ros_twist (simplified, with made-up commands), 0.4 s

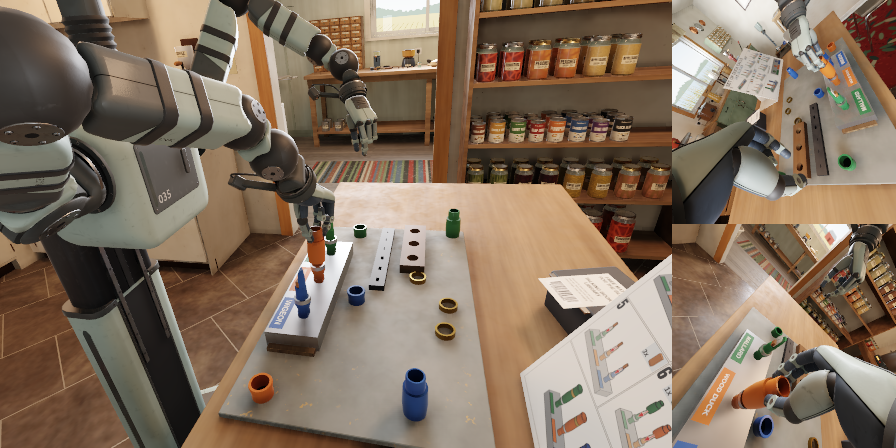R 391 1 142, -2 0 -100, 31 95 0, 17, tips 13 25 104, 20 55 105, 5 55 105, -9 37 47. L 433 277 219, 0 1 -100, -57 82 1, 15, tips 13 -20 105, 12 -59 106, 5 -36 62, -8 -34 56. Base. Camera 582 -566 460, -23 86 -45, 97 22 -8

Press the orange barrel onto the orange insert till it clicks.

right_twist: {linear: {x: -0.001, y: -0.001, z: -0.022}, angular: {x: 0.00, y: 0.00, z: 0.00}}
right_gripper: {position: 0.002}
right_thumb: {thumb_x: 0.000, thumb_y: 0.000, thumb_z: 0.000}
right_index: {index_x: 0.000, index_y: 0.000, index_z: 0.000}
right_middle: {middle_x: 0.000, middle_y: 0.000, middle_z: 0.000}
right_ring: {ring_x: 0.000, ring_y: 0.000, ring_z: 0.000}
left_twist: {linear: {x: -0.001, y: 0.000, z: 0.001}, angular: {x: 0.00, y: 0.00, z: 0.00}}
left_gripper: {position: 0.015}
left_thumb: {thumb_x: 0.000, thumb_y: 0.000, thumb_z: 0.000}
left_index: {index_x: 0.000, index_y: 0.000, index_z: 0.000}
left_middle: {middle_x: 0.000, middle_y: 0.000, middle_z: 0.000}
left_ring: {ring_x: 0.000, ring_y: 0.000, ring_z: 0.000}
cmd_vel: {linear: {x: 0.000, y: 0.000}, angular: {z: 0.000}}
